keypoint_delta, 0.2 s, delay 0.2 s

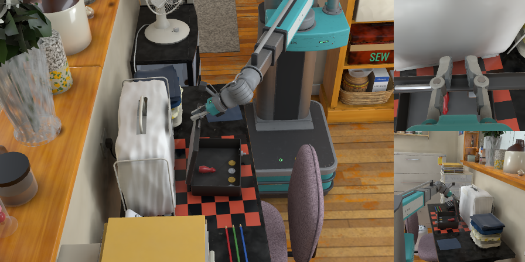R -72 1186 1366, -84 54 5, 6 1 100, 16. Camera 1431, -4 68 73, 100 5 0

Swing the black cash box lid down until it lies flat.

R554512495526535502526535493
